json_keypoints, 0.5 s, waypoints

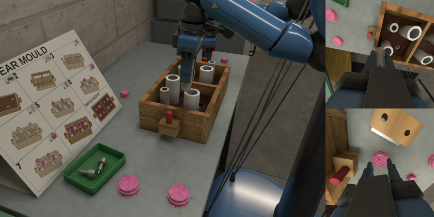R 361 -242 52, 0 0 -100, 39 -92 0, 42. L 316 205 210, 5 1 -100, 4 -100 -1, 29. Base. Camera 128 869 555, 30 -77 -55, -93 -37 0
{"right": {"points": [360.4, -242.5, 172.4, 348.7, -213.8, 52.4, 372.9, -270.7, 52.4]}, "left": {"points": [309.6, 203.5, 329.9, 317.0, 180.2, 209.9, 314.8, 229.1, 210.3]}, "base": [0.0, 0.0, 0.000]}

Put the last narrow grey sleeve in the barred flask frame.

{"right": {"points": [359.9, -242.5, 171.6, 348.2, -213.9, 51.6, 372.4, -270.8, 51.6]}, "left": {"points": [303.3, 105.9, 294.1, 306.5, 82.8, 174.2, 305.6, 128.8, 174.1]}, "base": [-0.1, 0.1, 0.000]}
